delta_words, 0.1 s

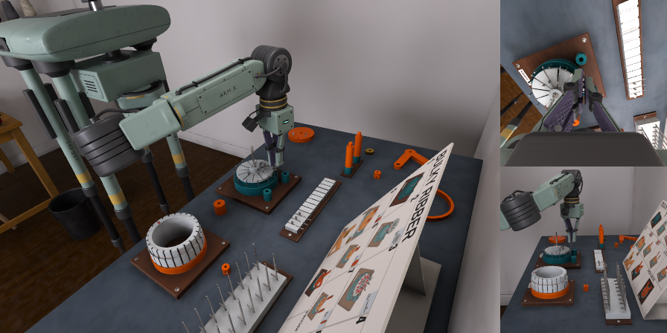R 25 414 644, 0 100 0, 55 0 -84, 1. Base. Camera 516, -6 55 83, 99 11 0

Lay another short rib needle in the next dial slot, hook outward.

R left 11 away 46 ccw 25 close 1 B500500500
